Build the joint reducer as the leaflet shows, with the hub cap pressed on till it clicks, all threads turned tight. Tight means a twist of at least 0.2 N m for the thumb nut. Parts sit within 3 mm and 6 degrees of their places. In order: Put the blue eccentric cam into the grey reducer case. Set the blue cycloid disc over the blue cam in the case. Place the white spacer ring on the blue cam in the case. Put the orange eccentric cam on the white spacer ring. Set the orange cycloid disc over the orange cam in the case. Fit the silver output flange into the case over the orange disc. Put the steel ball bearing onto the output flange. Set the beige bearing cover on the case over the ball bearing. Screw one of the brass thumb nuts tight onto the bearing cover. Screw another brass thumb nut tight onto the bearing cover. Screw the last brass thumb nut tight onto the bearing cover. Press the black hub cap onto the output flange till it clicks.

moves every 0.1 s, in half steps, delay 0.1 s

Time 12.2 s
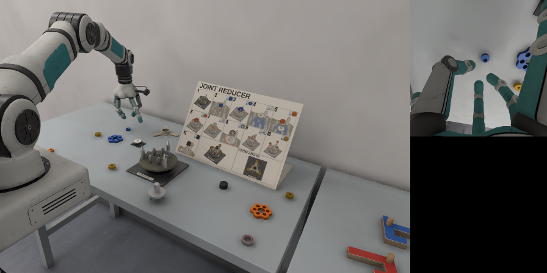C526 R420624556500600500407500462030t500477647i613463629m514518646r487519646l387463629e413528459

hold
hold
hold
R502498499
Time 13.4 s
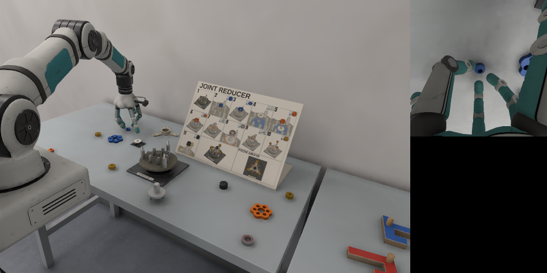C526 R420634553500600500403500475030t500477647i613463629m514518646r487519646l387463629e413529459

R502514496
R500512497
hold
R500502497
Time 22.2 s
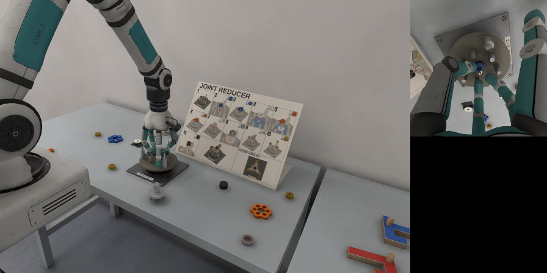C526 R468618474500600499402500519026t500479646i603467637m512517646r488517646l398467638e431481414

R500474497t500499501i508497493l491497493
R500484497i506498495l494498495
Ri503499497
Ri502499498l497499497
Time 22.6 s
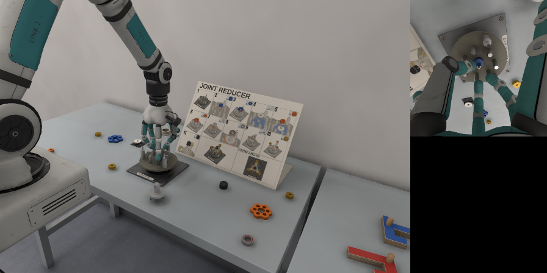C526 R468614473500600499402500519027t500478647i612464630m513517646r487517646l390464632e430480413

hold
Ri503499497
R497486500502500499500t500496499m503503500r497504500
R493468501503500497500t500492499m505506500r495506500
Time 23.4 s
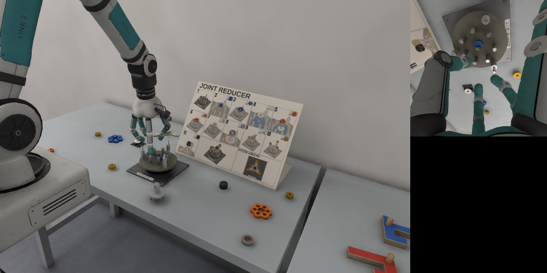C526 R454607480511597523401508514058t500463646i612463630m521529646r479529646l389464631e420473403

R421498556539490488500
R418498577527492498500
R421500592518496506500
R426500601512498508500
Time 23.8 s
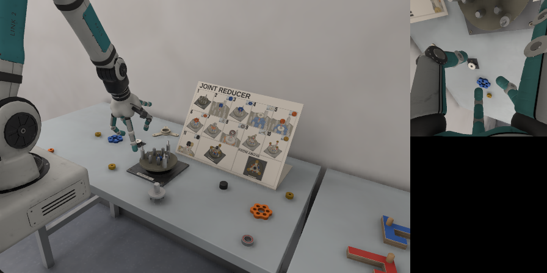C526 R436607498511590541401507511070t500457646i612463630m525535646r475535646l389464631e415473405

R428504604506500510500
R431510605499500511500
R439518593483502511500
R451526575462502511500
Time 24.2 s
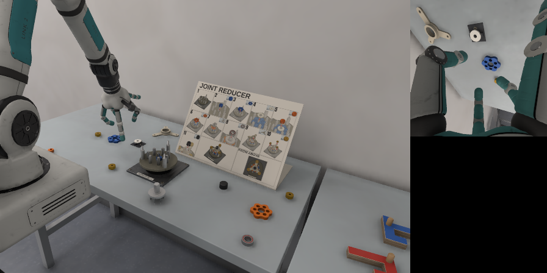C526 R422610520505594533401501511071t500457646i612463630m525535646r475535646l389464631e412481421

R461538559454502510500
R467554548454502507500
R476558533463502505500
R486552517478502502500
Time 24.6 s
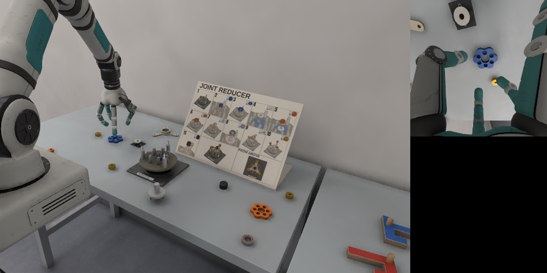C526 R415622529500600502401500513071t500457646i612463630m525535646r475535646l389464631e411499442

R495536504493502501500
hold
R502502499
R502498499
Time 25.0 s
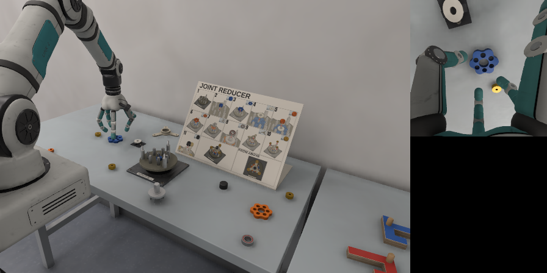C526 R415626529500600501401500514071t500457646i612463630m525535646r475535646l389464631e411503446

hold
R499502496500500500500
R498510491
R497520490500498500500
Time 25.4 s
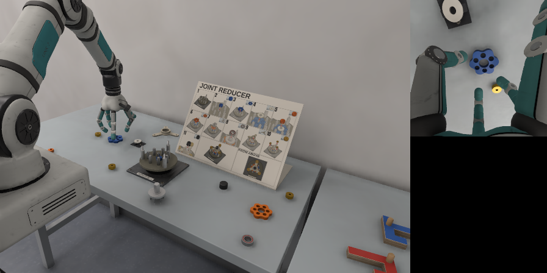C526 R415627528500600500401500514071t500457646i612463630m525535646r475535646l389464631e411503446

R497530487500496500500
R497532487
R498524491
R499518496
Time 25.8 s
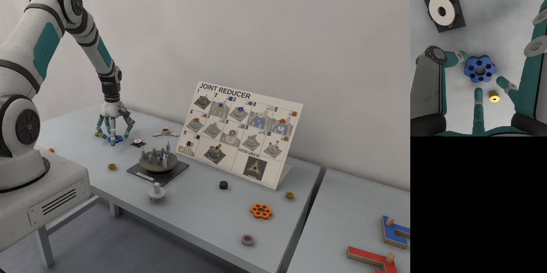C526 R414634527500600500401500512071t500457646i612463630m525535646r475535646l389464631e410506448

R500514497
R500510497
hold
hold
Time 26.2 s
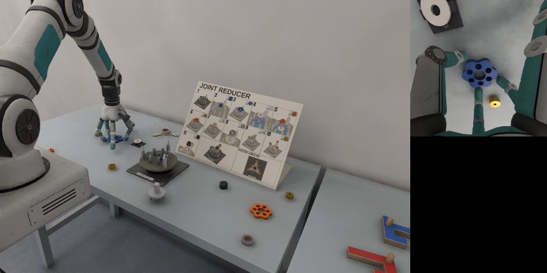C526 R414636526500600500401500512070t500457646i612464630m525535646r475535646l389464631e410507448

Rt500501500i501500499r500500501
Rt500504500m498497500r502497500
Rt500505500m496494500
Rt500505500m497496500r503496500
Rt500505500
Rt500504500m498497500r502496500
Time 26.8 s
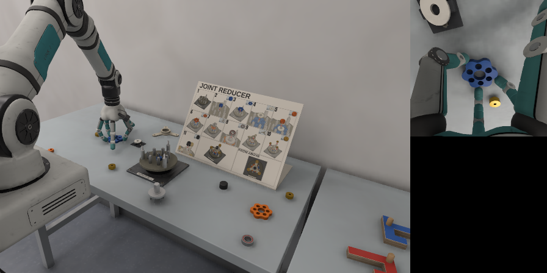C526 R414636527500600501401500512062t500462646i611464631m522531646r476533646l389464631e410507448

Rt500501500m500500501r502496500
Rt500499500m501501500r503496500
Rt500505498m498497499r502498499l499500499
R502502496t500516494i499500501m493490496r507491496l501500501
Rt500525489i496501503m488483492r511484492l504501504
Rt500526488i493502506m487481491r513482491l506502505
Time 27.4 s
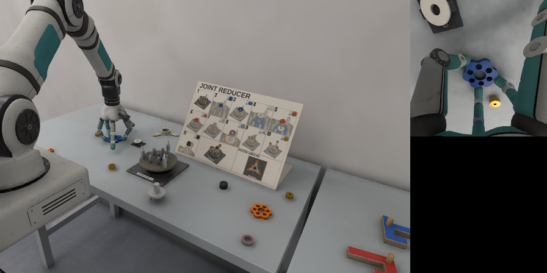C526 R414636526500600500401500512056t500466646i610464632m521530646r479530646l390464632e410507449

Ri493502505r512481491l507502506
R500494497i494502505l506502505
R500484497i494502505l506502505
R500468497i494502504m489481492l504501503
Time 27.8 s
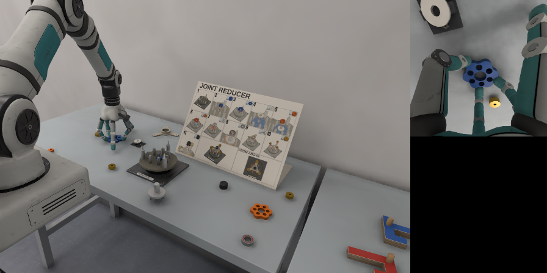C526 R414635526500600500401500512055t500466646i602467638m520530645r479530646l398467638e410506448

R500458497t500524489i497501502r511481492
R502458499i498501501
R502468499i497501502
R502480499
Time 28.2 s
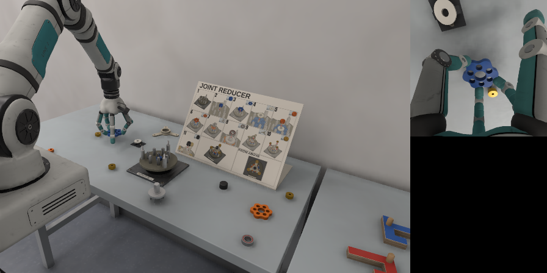C526 R414627526500600500401500512055t500466646i597468642m520530646r480530646l400467640e410502445

Rt500523489i497501502m490482492r510482492
hold
R500498497
R500496497
R502480496503498500500
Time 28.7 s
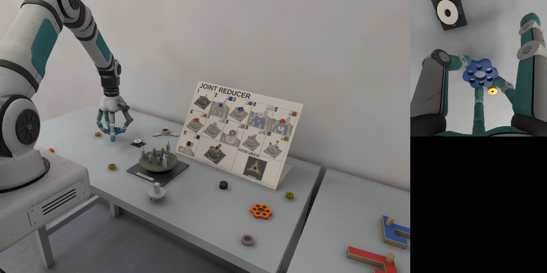C526 R414626526500600500401500512055t500466646i595469643m520530646r480530646l400467640e410502445

R503462495506496500500r509481492
R512438490520494499500
R523422481536494496500
R533422475547494494500
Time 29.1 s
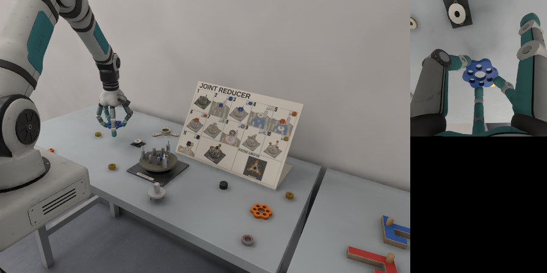C526 R417612525502598520400500508055t500466646i595469643m520530646r479530646l400467640e411490434

R541436468549496493500
R559448458543498490500
R573454447535498486500m491482492
R582462436520498486500
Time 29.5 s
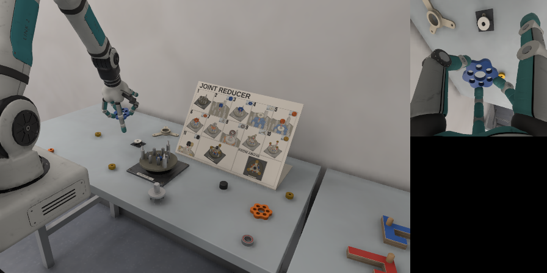C526 R429602517508588547400505506055t500466646i595469643m520530646r479530646l400467640e413477414

R589472428504498486500
R591484421497500487500
R588494415493502488500
R584496411484502493500
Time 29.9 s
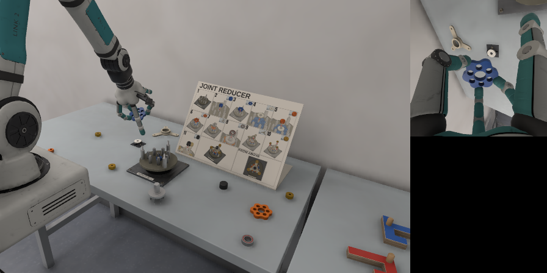C526 R450598499516587546401515506055t500466646i595469643m521529646r479530646l400467640e416473402

R577498412475502498500
R565502422464502507500
R553506432453504516500
R547522435450504521500t500522490m492481492r508481492
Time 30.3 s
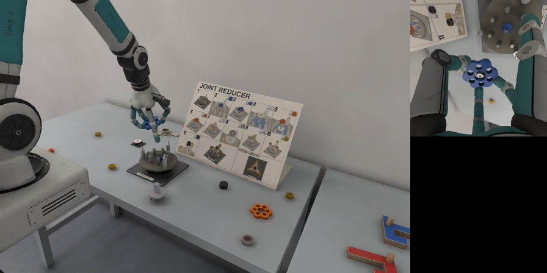C526 R462599483512596524401511504055t500466646i595469643m521529646r479530646l400467640e420472400

R544540437456502522500
R528558456469502516500
R512566480484500509500
R502556493493498504500
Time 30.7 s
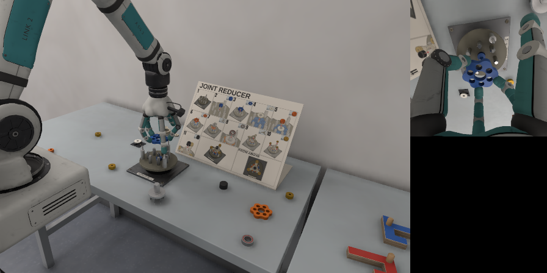C526 R468613474499600500400499503055t500466646i595469643m521529646r479530646l400467640e429478410

R499536496
R500516497
R500504497
hold
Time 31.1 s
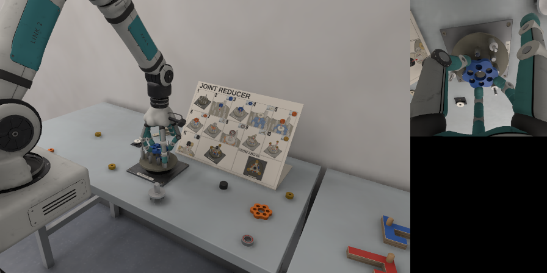C526 R468616473500600500400500503055t500466646i595469643m521529646r479530646l400467640e431480413

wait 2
R499500498502500499500
R499504498
R500506497502502499500
R500508497
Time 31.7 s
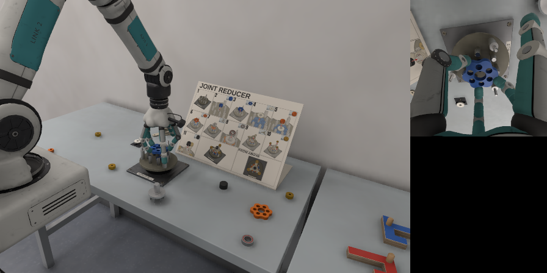C526 R468617474500600501400500503055t500466646i595469643m521529646r479530646l400467640e431480414

R500508497500500500500
R502508499
hold
hold
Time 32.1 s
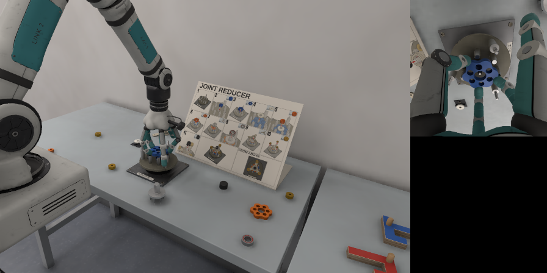C526 R468619474500600500400500503055t500466646i595469643m521529646r479529646l400467640e432481415

hold
Rt500513495m495489496r504489496
Rt500501500m500499500r500499500
Rt500499500m500501500r500501500
Rm501501500
R499500498t500501499m501501500r499501500
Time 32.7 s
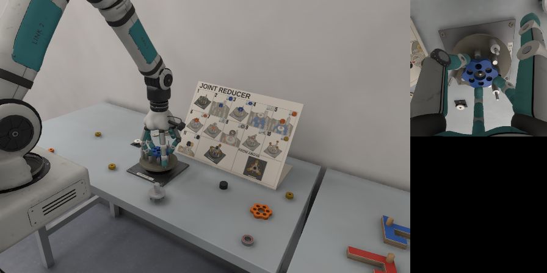C526 R468619474500600500400500503058t500463647i595469643m521530646r479530646l400467640e432481415

Rt500500499m501501500r499501500
Rt500497499m503504500r497504500
Rm503505500r496504500
Rm504506501r496504500
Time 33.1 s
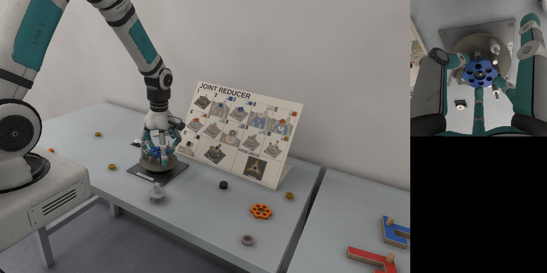C526 R468619474500600500400500503062t500460646i595469643m522530645r478533645l400467640e432481415

Rm504506501r496503500
R500496497r499501500
R500492497m503505501r501499500
R500484497i502499499m501502501r502498500l498500499
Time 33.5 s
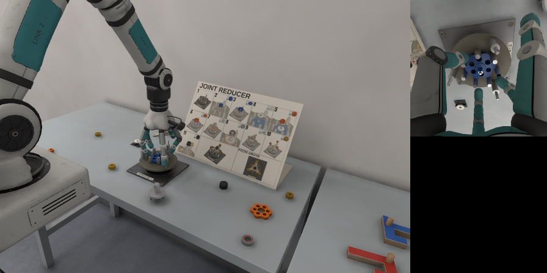C526 R468618474500600500400500503069t500460646i595469643m526535646r475535646l400467640e432481414

R500474497t500499501i509497493m499499501r501499501l494498495
R500470497t500498501i512496491l492497493
R500472497i510497492l494498495
R502478499l494498495
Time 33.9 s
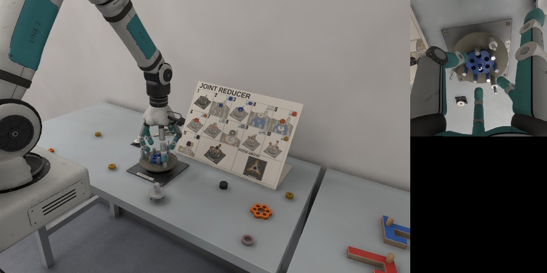C526 R468613474501600501400501503069t500458647i603467638m525535646r476534646l397466638e430479411

hold
Ri504499497r499500500l490497491
R500498497i504499496
hold
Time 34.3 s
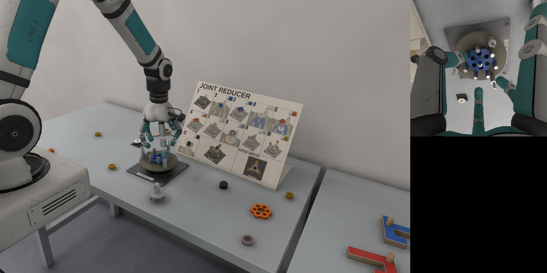C526 R468612474500600500400500503069t500458647i606466636m525535646r475534646l393465635e429478411

R499490498502502499500t500503500i507498494m499497500r502498500l495499496
R494472500503504497500t500507500m497495500r504495500
R478458502513506494500t500510500m495492500r506492500
R450454508528510487500t500511500m493491500r507491500
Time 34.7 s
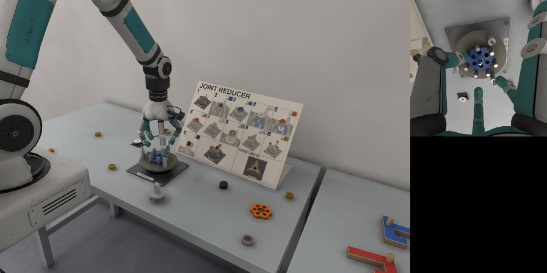C526 R466607474503600505400503506058t500464647i611464631m522530647r478530647l388464630e426476406

R433462520543514482500t500503499m498498499r502498499
R433476535551514483500t500510496i499500501m494492497r506492497l502500502
R444490560549520493500t500502500i501500499m499499500r501499500l500499500
R451500591538530508500m499498501r501498501
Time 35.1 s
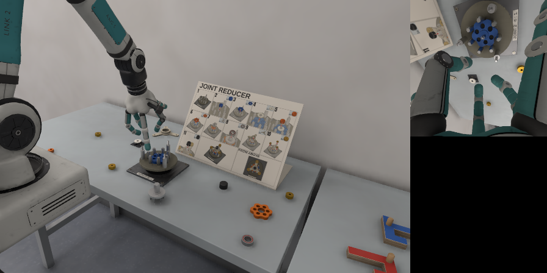C526 R454601481515593533402510518042t500473645i612464630m517524645r483524645l388464630e415471395

R459510613522536520500t500499501i501499499m500500501r500500501l499500499
R465520620510540528500t500511495i499500501m494491496r506491496l502501502
R470530611493540529500t500500501i501499499m499499500r501499500l500500499
R477538587472534526500t500504499i500500499m498497499r502497499l500500499
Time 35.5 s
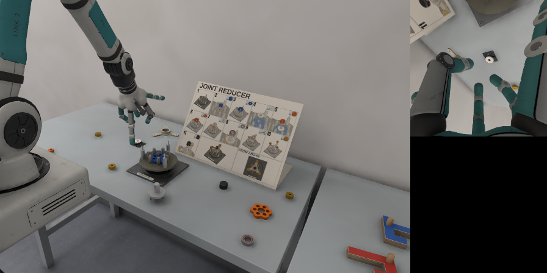C526 R445604506513590541411492545032t500478644i611464631m515520645r486520645l389464631e418477413

R484546565458530525500t500494503i501500499m502503502r497504502l497499497
R489558549454526520500l498499498
R491564536459524516500l498499498
R495558519474518509500r499501501l496499496
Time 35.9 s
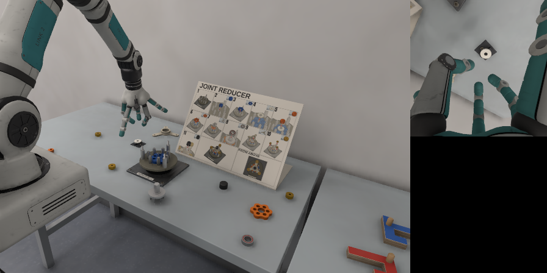C526 R441616519503600509425496566038t500473646i612464629m516522646r484522646l390464632e421494436

R500544506488512505500
R499520498l496499496
R500504497
Rl496499496
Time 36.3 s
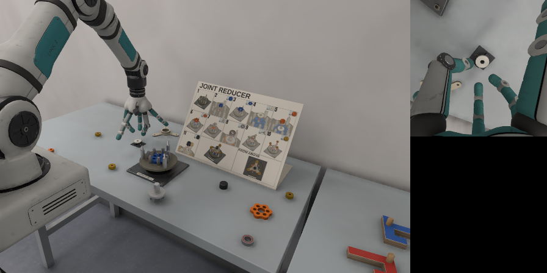C526 R440624521500600500430500572040t500472646i613464629m516522646r483523647l390464632e422499441

R502498499500500500500
hold
hold
R499506496l497499497
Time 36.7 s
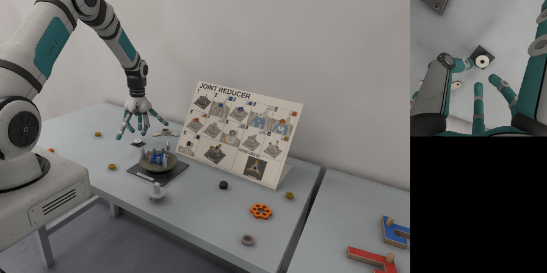C526 R440624521500600500431500572040t500472646i613464629m516522646r483523647l389464631e422500441

R495518494
R492528491500498500500
R492532491
R495528494502498499500
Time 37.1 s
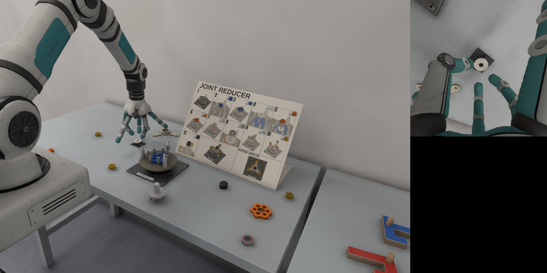C526 R439630520500600500430500571040t500472646i613464629m516522646r483523647l388464630e422502443

R496520495
R499516496
R500514497
hold
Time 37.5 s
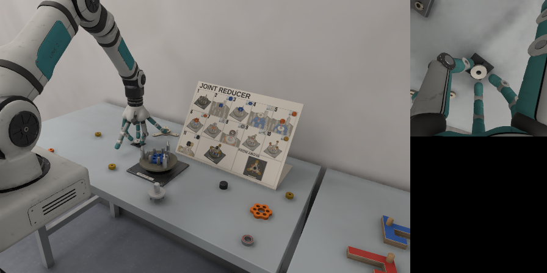C526 R439634519501600500429500571040t500472646i613464629m516522646r483523647l388464630e422503445

hold
Rt500501500m500499500r501498500l499500499
Rt500505500m498497500r503496500
Rr503496500
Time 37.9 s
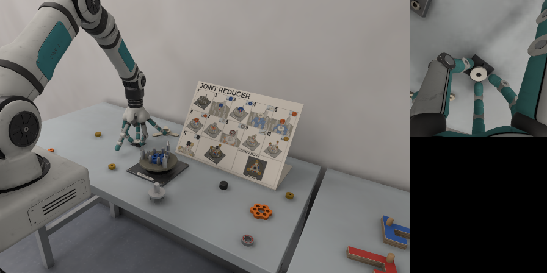C526 R439634519501600500429500571037t500474647i613464629m516521646r484521647l389464631e422504445

Rt500505500m497497500r503496500l498499498
Rt500504500m497497500r503496500
Rm497497500
Rt500506497i499500501m497496498r504495497l499500499
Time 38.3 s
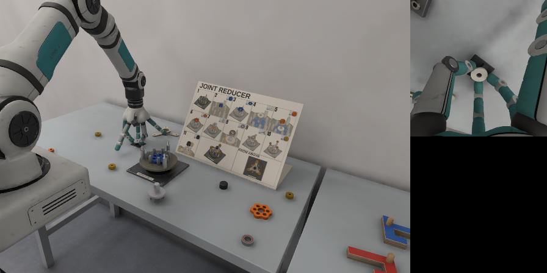C526 R439634519501600500429500571028t500479647i613464629m513518647r487517647l388464630e422504445

Rt500513492i495501504m494491494r507490493l503501502
Rt500516491i494502505m492489493r509488492l506502505
R500492497t500513493i494502505m494491494r507490494l507502506
R500482497t500514492i494502505m493489493r508489493l505502504
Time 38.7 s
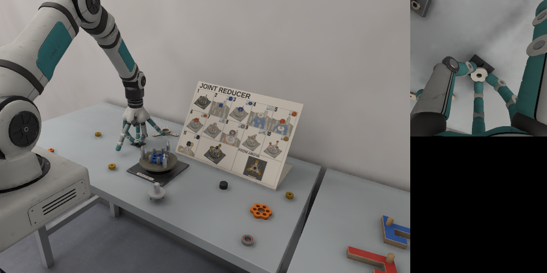C526 R439633519501600500429500571024t500481645i607465634m512517645r488516646l397467638e422503444

R500466497t500515492i494502505r508488493l503501502
R500458497i494502504m492489493l503501502
R500460497t500516491i494502504r508488492l503501502
R502470499i494502504l504501503
